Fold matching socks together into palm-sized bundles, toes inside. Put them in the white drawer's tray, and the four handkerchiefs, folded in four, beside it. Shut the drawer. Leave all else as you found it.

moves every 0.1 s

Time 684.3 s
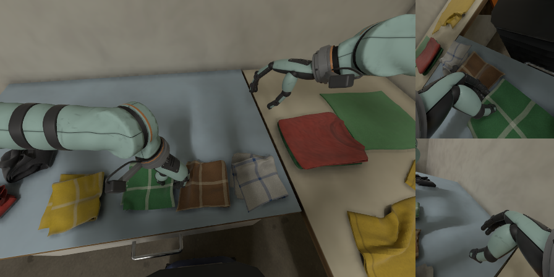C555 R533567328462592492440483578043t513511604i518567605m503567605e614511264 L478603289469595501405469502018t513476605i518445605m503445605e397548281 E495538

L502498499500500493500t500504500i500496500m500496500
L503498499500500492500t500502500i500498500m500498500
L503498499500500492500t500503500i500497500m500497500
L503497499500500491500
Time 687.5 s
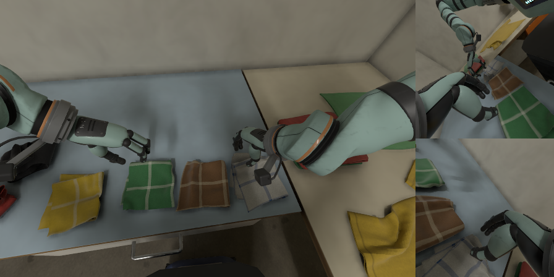C555 R524594303496600498459500591037t513515604i518564605m504564605e592501279 L462577292514599502402515485030t512482604i518440605m503440606e371541251 E495538

R499511491499503494500e425457500 L489496500500499500500
R501511493499503495500e455486504 L491497500
R501512497e476502509 L496497501500499501500
R501512499501500500500e488509512 L498497502
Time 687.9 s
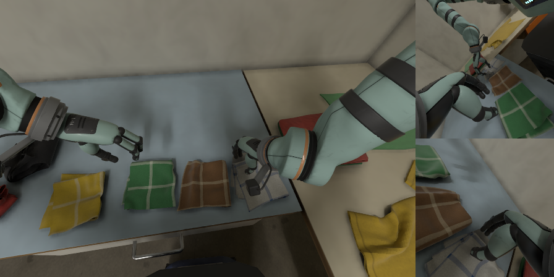C555 R524600301501600497461503592036t513515604i518564605m504564605e571491281 L459576293514599502402514483030t512482604i518440605m503440606e371540248 E495538

R501511499e497512512 L497498501
R500510498e503515512 L496498500
R500508498e506515510 L497498500
R501505498e505512507
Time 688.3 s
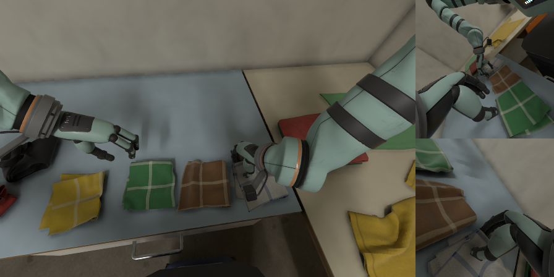C555 R524604300501600498461502592036t513515604i518564605m504564605e571496286 L457576293514599502402514483030t512482604i518440605m503440606e370539246 E495538

R501502499e503507504 L500498499
Re503504502
hold
L501499499
hold
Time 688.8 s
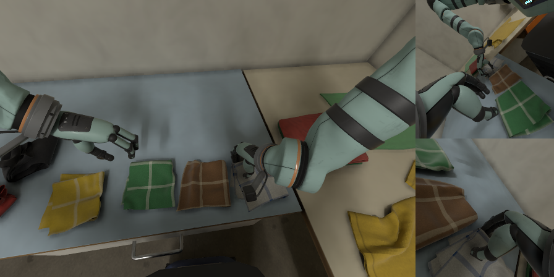C555 R524605301501600498461502592036t513515604i518564605m504564605e572498287 L457576293514599502402514483030t512482604i518440605m503440606e370539246 E495538

hold
R501499499
R502499499 L502498499
hold
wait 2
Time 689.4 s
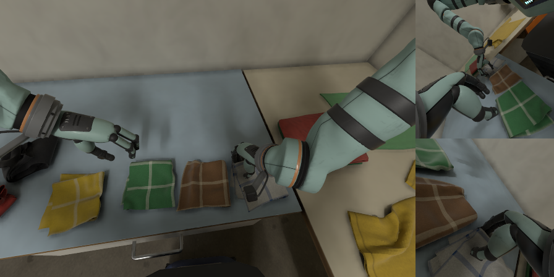C555 R524605301501600498461502592036t513515604i518564605m504564605e572498287 L457576293514599502402514483030t512482604i518440605m503440606e370539247 E495538

Rt500501500i500499500 L500499499
R500499500t500506499i500496499m500498499
Rt500501500i500499500m500499500e504504502
Rt501507499i500496500m500497500
Rt500499500i500501500m500501500
